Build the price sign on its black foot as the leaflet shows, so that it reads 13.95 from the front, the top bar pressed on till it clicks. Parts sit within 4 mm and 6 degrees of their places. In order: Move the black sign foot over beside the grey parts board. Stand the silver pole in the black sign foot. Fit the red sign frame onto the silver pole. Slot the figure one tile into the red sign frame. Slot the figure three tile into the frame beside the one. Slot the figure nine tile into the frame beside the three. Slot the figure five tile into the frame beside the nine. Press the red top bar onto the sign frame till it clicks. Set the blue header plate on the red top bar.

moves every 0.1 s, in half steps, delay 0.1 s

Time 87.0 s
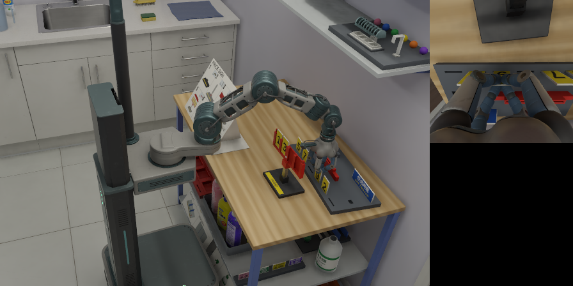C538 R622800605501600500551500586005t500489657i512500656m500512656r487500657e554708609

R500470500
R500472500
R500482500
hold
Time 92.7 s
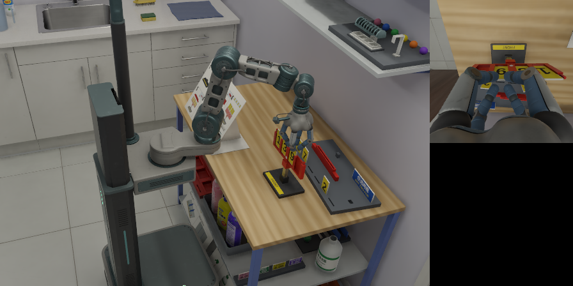C538 R589762596504600499543500591023t500479657i521500657m500521657r479500657e517685611

R519472539499502470500
R532484557499504468500
R541498573503504469500
R545514583506504472500
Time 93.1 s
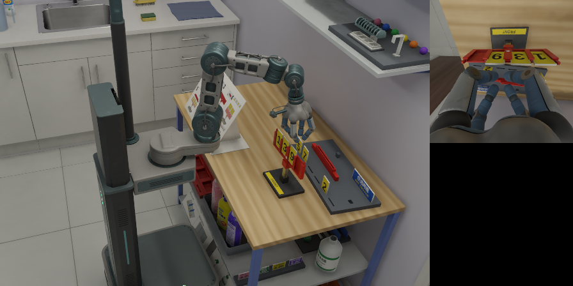C538 R593756604524597497543492590024t500478657i521500658m500522657r479500657e507684616

R542528586508504479500
R538540587508502486500
R533548587508502490500
R528554585508502495500
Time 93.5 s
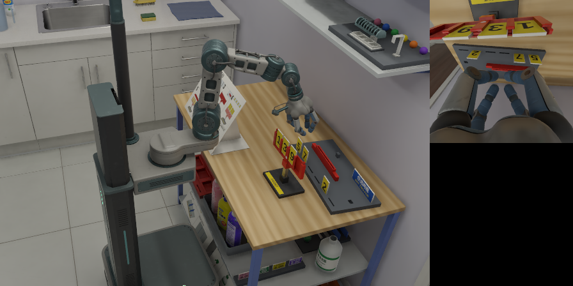C538 R603762622538592501543481588025t500478657i521500658m500522657r479500657e508684621

R524558584508502497500
R520562582507500503500
R516564581506500507500
R513564573504502512500
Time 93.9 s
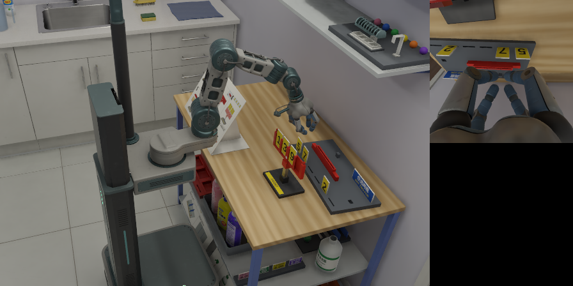C538 R608773640539592505544476587025t500478657i521500658m500522657r479500657e517686627

R509558566502502518500
R506546547502500518500
R503532527501500515500
R500514511
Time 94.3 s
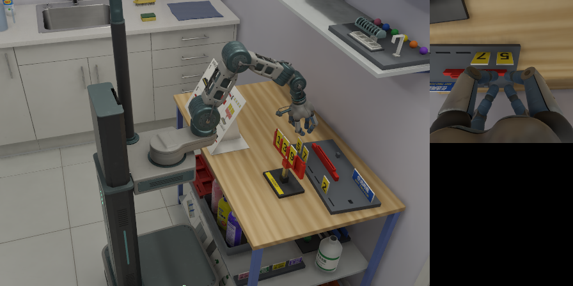C538 R610786654529595507547480586025t500478657i521500658m500522657r479500657e529691633

hold
R500500500
hold
hold
R498504499500500506500
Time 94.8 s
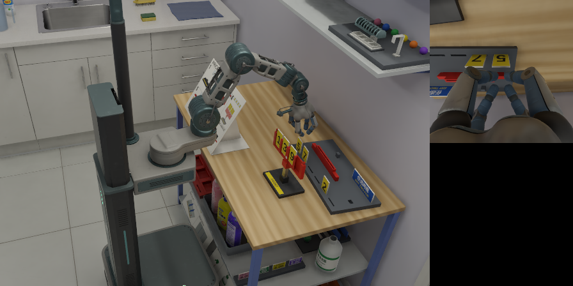C538 R610788655526596507548481586025t500478657i521500658m500522657r479500657e531693634

R498508499498498510500
R498514499496498516500
R498518499494500521500
R496522499493500523500
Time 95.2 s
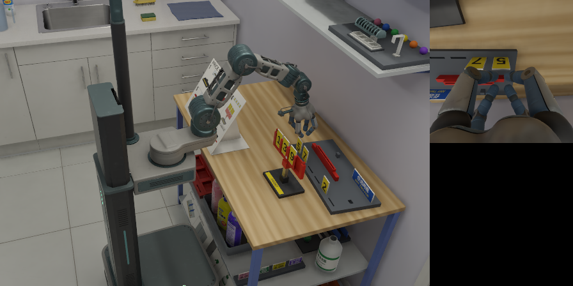C538 R610789655519598505549486586025t500478657i521500658m500522657r479500657e534695635

R497524497493500523500
R499528497496500518500
R498532499498500512500
R497532501498500506500
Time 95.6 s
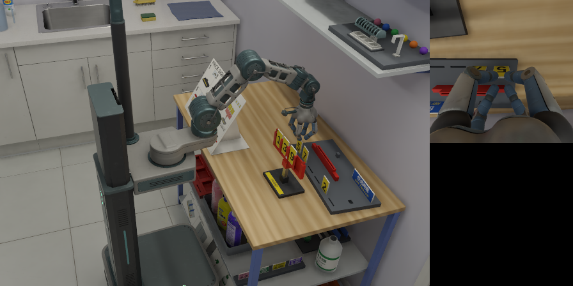C538 R609794654503600501550498586025t500478657i521500658m500522657r479500657e543701636

R500530500
R500518500
R500506500
hold
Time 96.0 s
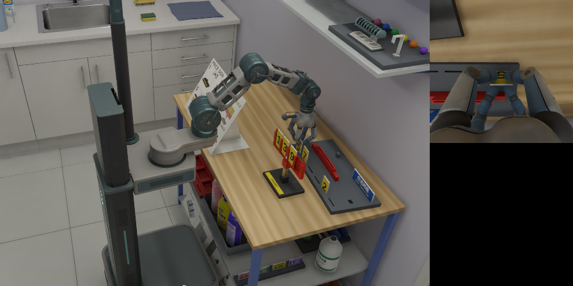C538 R609800655500600500550500587025t500478657i521500658m500522657r479500657e546704637

Rt500504500i495500500m500495500r504500500
hold
Rt500504500i495500500m500495500r504500500
Rt500504500i495500500m500495500r504500500
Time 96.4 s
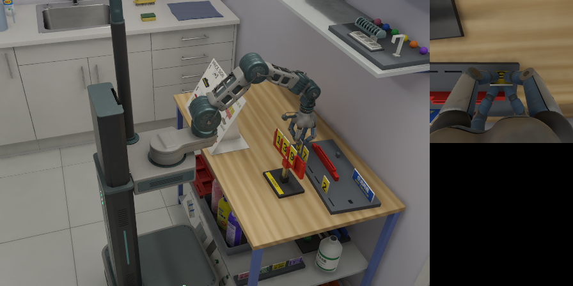C538 R608800655501600500550500586019t500481657i518500658m500519658r481500657e546704637

Rt500504500i495500500m500495500r504500500
Rt500505500i495500500m500495500r504500500
Rt500505500i500500499m500500499r504500500
Rt500503498i493500496m500494496r505500497
